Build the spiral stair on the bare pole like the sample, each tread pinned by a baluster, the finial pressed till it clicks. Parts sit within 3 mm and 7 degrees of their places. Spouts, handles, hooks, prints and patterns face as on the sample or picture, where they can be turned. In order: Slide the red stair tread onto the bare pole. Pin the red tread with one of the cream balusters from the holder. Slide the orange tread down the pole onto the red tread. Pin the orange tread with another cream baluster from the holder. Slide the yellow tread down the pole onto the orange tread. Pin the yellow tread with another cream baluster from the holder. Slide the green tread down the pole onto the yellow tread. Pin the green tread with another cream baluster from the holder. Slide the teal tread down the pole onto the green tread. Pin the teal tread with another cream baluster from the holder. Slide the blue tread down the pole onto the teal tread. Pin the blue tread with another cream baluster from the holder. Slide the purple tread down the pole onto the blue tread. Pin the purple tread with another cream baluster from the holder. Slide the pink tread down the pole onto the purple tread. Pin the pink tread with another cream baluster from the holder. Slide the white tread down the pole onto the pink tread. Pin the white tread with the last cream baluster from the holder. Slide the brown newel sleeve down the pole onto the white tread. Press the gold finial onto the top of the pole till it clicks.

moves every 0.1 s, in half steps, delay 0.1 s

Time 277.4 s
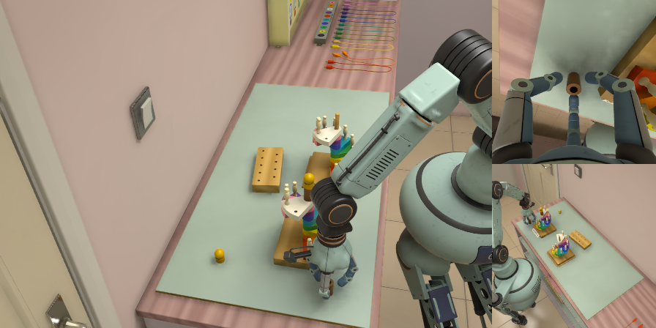C538 R531732436501600500533500594041t500471646i525514646m475514646e591609454

Rt500504500
Rt500504500i496498500m504498500
Rt500504500i496498500m504498500
Rt500504500
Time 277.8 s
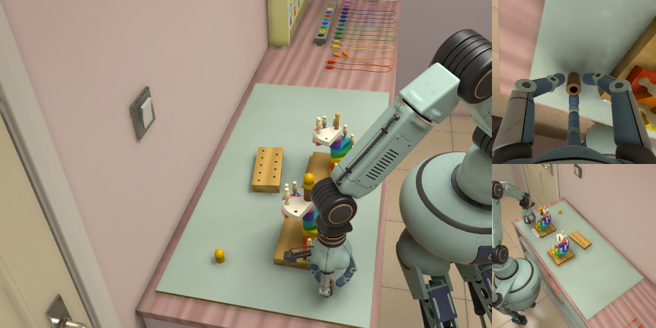C538 R531732436501600500533500594033t500476646i521512646m479512646e591609454

Rt500504500i496498500m504498500
Rt500504500i496498500m504498500
Rt500504500i496498500m504498500
Rt500499500i501500500m501499500
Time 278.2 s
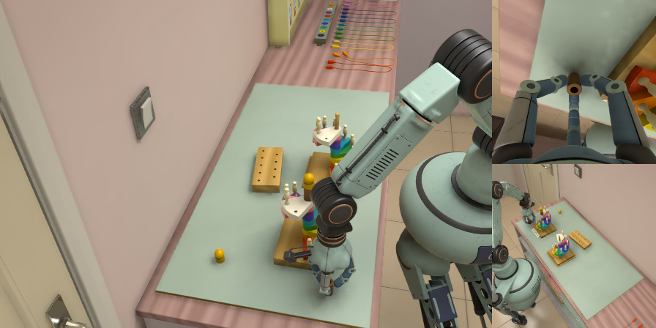C538 R531732436500600500533500594022t500481646i516510646m483510646e591609454

Rt500506497i491495495m509494495
Rt500515492i481489488m519489488
Rt500521489i474485483m525486483
Ri476486485
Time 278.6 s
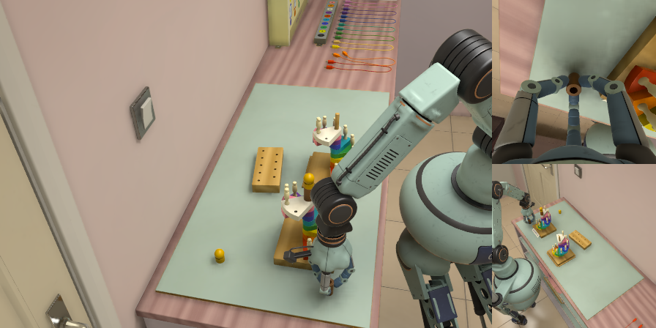C538 R531732436500600500533500594018t500482646i515508645m485508646e591609454

Rt500519490i477487485
hold
hold
R503486503
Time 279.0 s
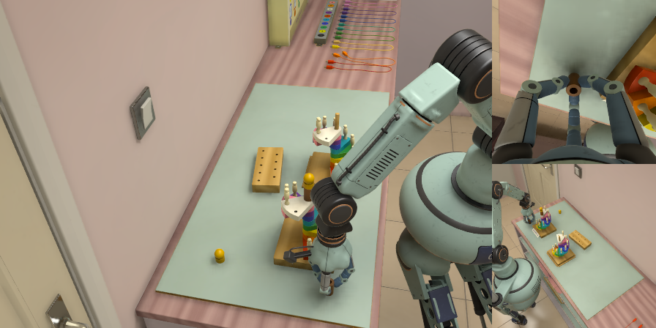C538 R531732436501600500533500594017t500483645i514508645m486509645e591609454

R508470506
R524456518
R538444532
R547430547
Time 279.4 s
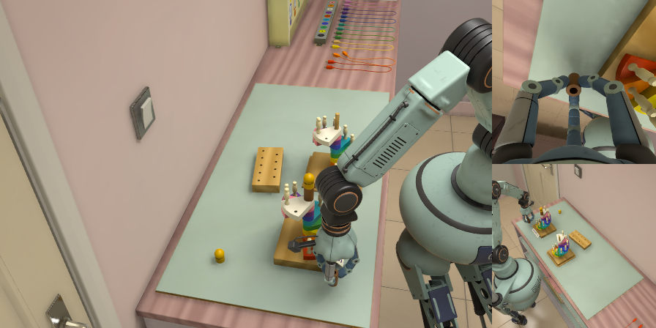C538 R535724439500600500533500594017t500483645i514508645m486509645e595605456

R552420559
R553418571m523485484
R552418578
R546424583
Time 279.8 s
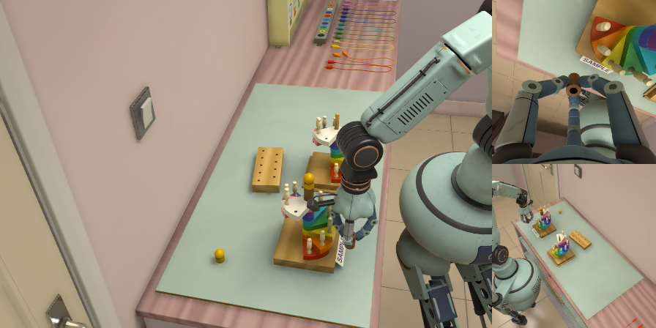C538 R546707452500600499533501594017t500483645i514508645m486508645e611594466

R539428587
R534430596
R529434600
R523440603
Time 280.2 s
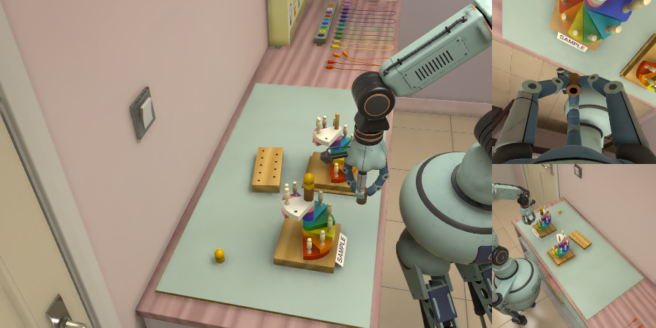C538 R554692472500600499533501594017t500483645i514508645m485508645e628588474

R518444606
R513448612501500498500
R506456614
R499464617
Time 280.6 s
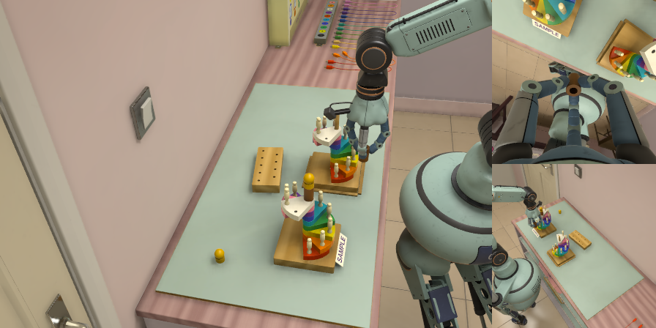C538 R558680495500600498533502594017t500483645i514508645m485508645e636586478

R492470619
R484480619
R479486618
R473496607
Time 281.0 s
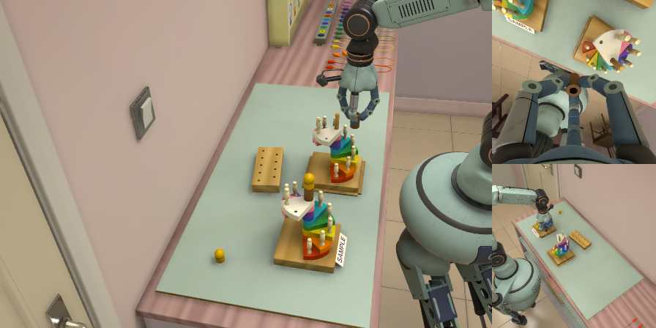C538 R555674520500600498533502594017t500483645i514508645m485508645e631586483

R470504595
R475508570
R483506546
R490504521
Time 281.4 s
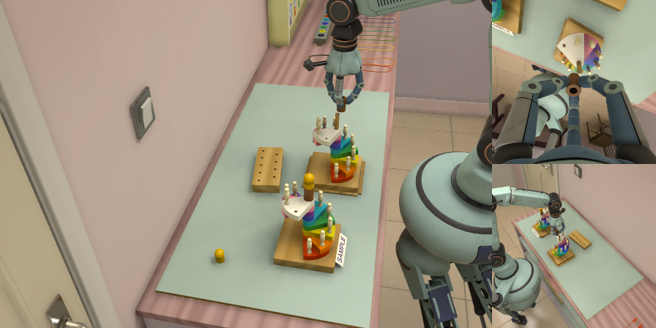C538 R550675538501600498533501595017t500483645i514508645m485508645e620587493

hold
R499500502
hold
R500502500
R500510500500500497500i478487486m523484484
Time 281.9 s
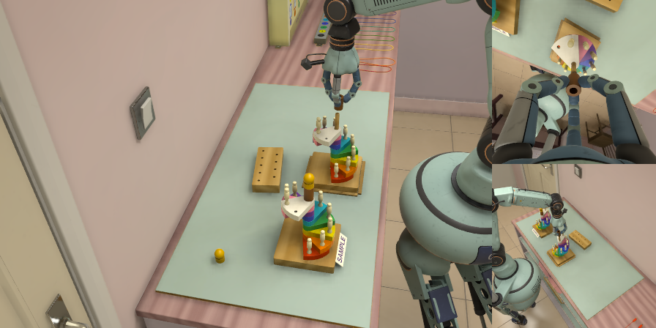C538 R549675540500600499533501595017t500483645i514508645m485508645e618588495

R500516500498500496500
R500518500
R500518500
R500516500
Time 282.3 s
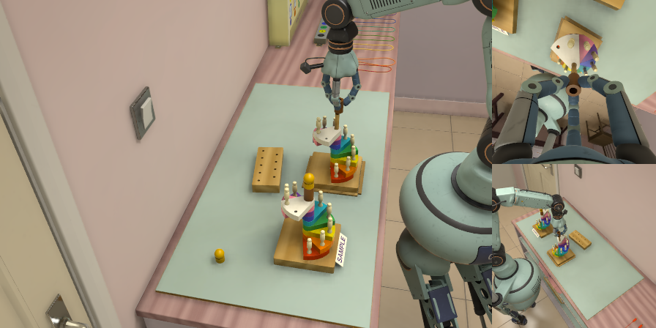C538 R549678540502600498533501595017t500483646i513508645m485508645e616588495

R500518500
R500532500
R498546499i480487487m524485483
R500544500
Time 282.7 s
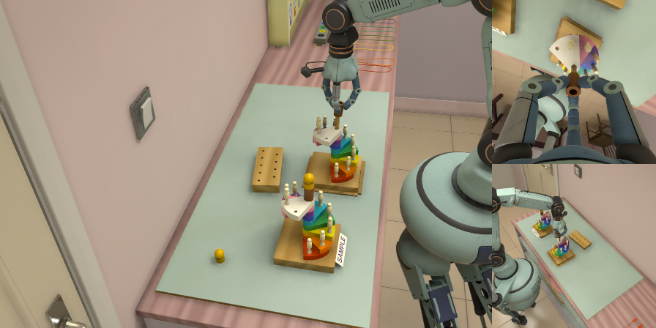C538 R549682540502600498533501595017t500483645i513508645m485508646e615588496

R503540500
R503532500t500520489
R503520500
R503508500
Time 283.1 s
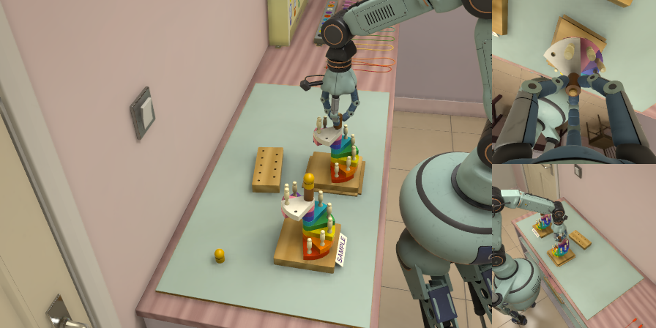C538 R549690540502600498533501594017t500483646i514507645m486508645e612589498

hold
hold
Rt499519489i480489487m521485485
Rt500509496i490494495m511492494
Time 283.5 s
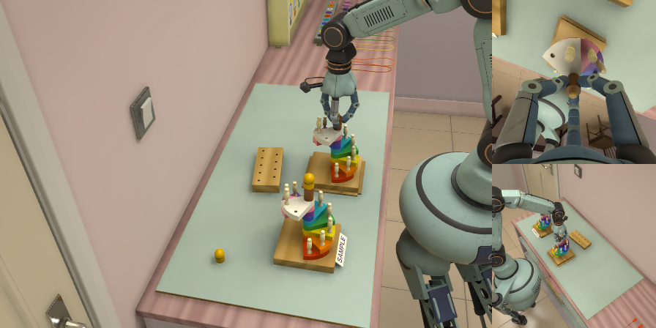C538 R549691540502600498533501594017t500483646i514507645m486508645e612589498

Rt500499500i500500501m500500501
Rt500498500i502501500m498501500
Rt500497500i503502500m496502500
Ri502502499
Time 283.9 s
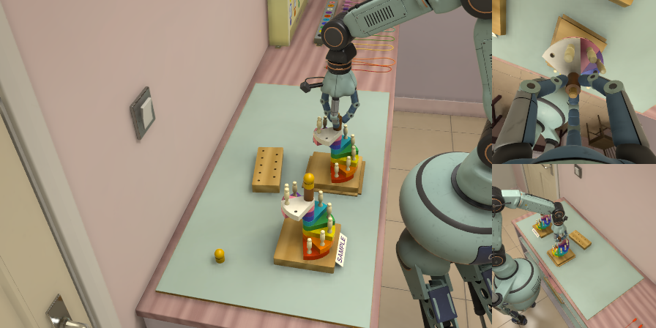C538 R549691540502600498533501594021t500480646i516507646m484509646e612589498

Rt500498500
Rt500499500
Rt500499500i502502500m499501500
Rt500499500i503502501m498501500
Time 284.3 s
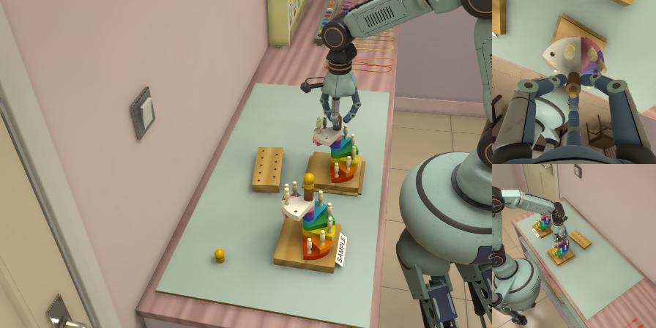C538 R549691540502600498533501594026t500478646i518509645m481510646e612589498

Rt500498500
Ri502502501m498501501
Rm499501501
Rt500498501i502502501m498502501
R500490500t500495500i505503500m496503500
R500474500t500495500
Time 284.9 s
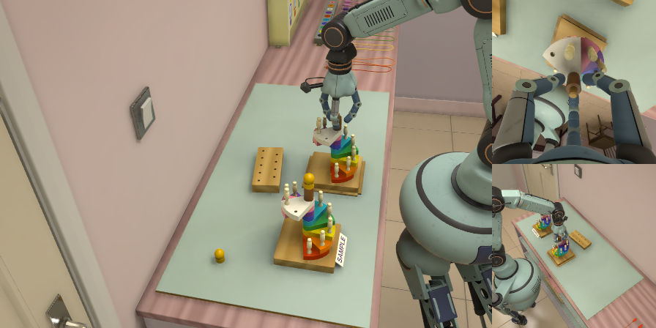C538 R549691540502600498533501595033t500476646i521512646m479512647e612589498

R497456497
R491440492
R474444475
R452464455
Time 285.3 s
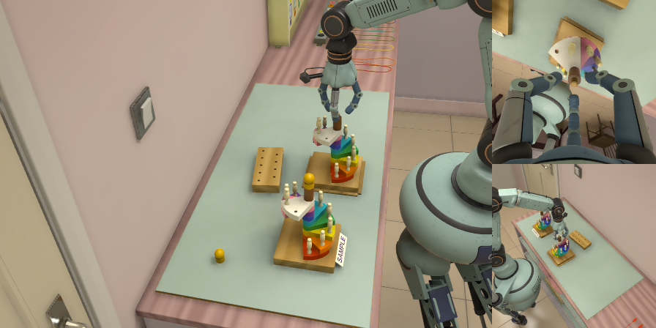C538 R548682539502600498533501595042t500471646i525515646m475514646e615589496

R432488438
R418510426
R413526420
R413536420
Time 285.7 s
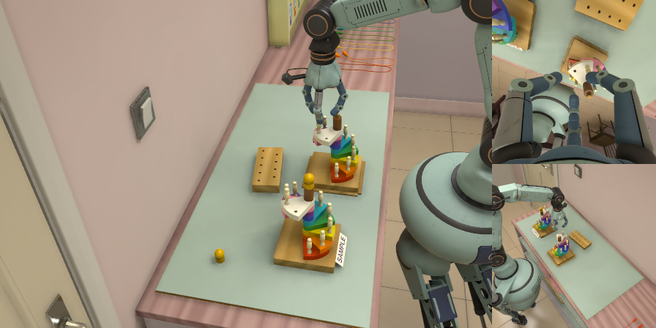C538 R535678526503600499533500595042t500471646i525515646m475514646e608591493

R415544421500500503500
R413550420
R415550424
R415554424
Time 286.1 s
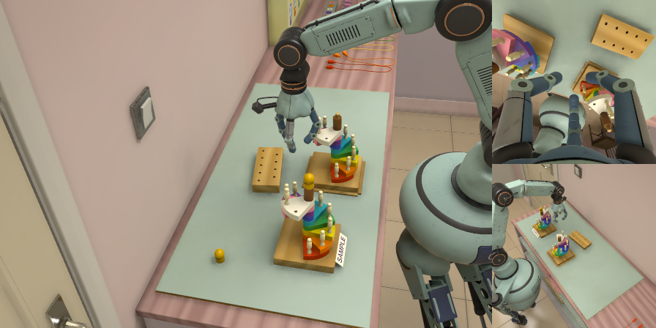C538 R516687509503600500533500595042t500471646i525515646m475514646e594597489

R417556425
R418558426
R420560425
R420560428
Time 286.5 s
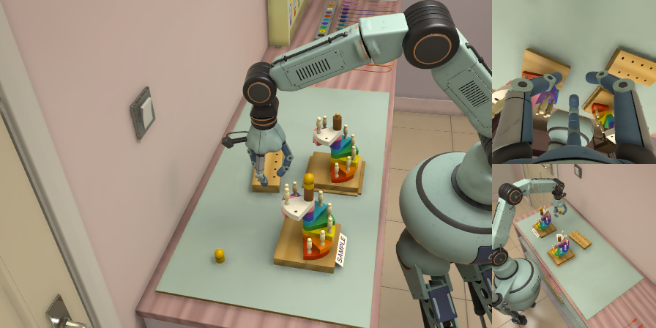C538 R498699492503600500533500595042t500471646i525515646m475514646e578609484

R420562428499500504500
R420564428
R424562431
R432558438
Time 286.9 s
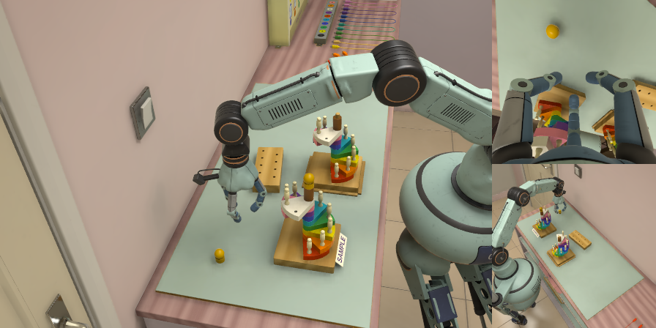C538 R481712475502600500533500595042t500471646i525515646m475514646e563627478

R445546451
R462534468
R479520482
hold
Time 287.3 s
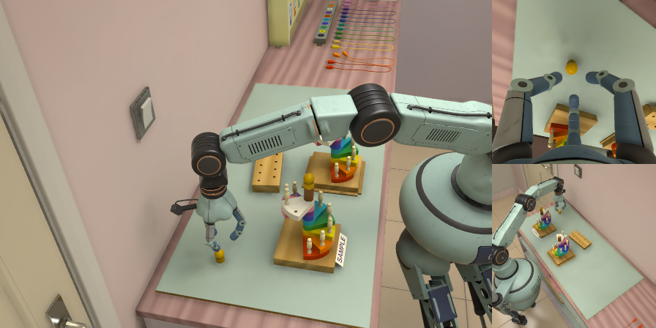C538 R469722464502600500532500595042t500471646i525515646m475514646e553647475

R497500500
hold
hold
R500508500
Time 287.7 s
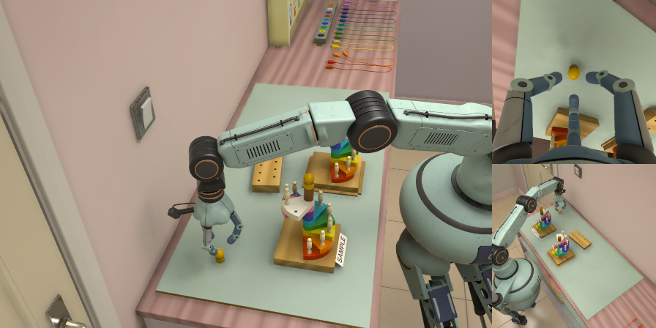C538 R468723464501600499533500595042t500471646i525515646m475514646e553649475

R500518500
R498528499
R497534500502500501500
R500534500
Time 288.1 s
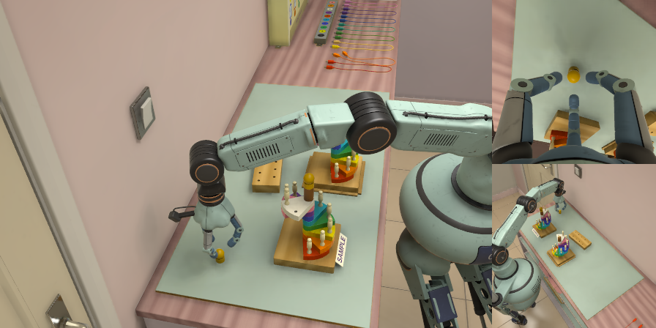C538 R468726463501600499533500595042t500471646i525515646m475514646e552651475

R500528500
R500520500
R500512500
R500506500
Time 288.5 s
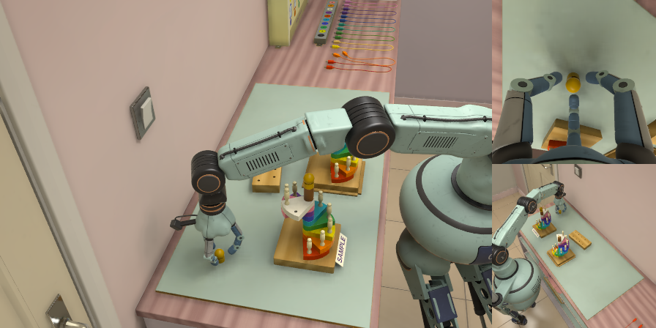C538 R468732464501600500533500595042t500471646i525515646m475514646e552653474

hold
hold
Rt500501500m501500500
Rt500504500i496498500m504498500
hold
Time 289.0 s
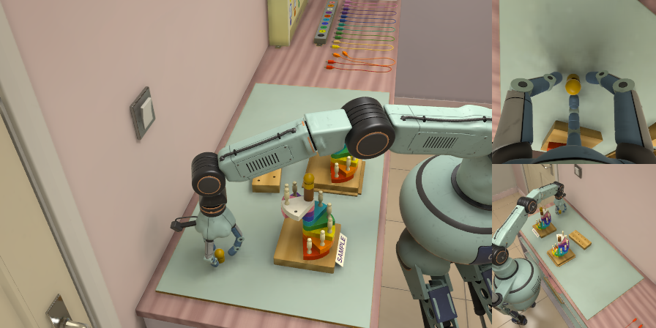C538 R468733464500600500533500595042t500471646i525515646m476514646e552653474

Rt500504500m504497500
Rt500504500i496498500m504497500
Rt500504500i496498500m504497500
Rt500504500i496498500m504498500
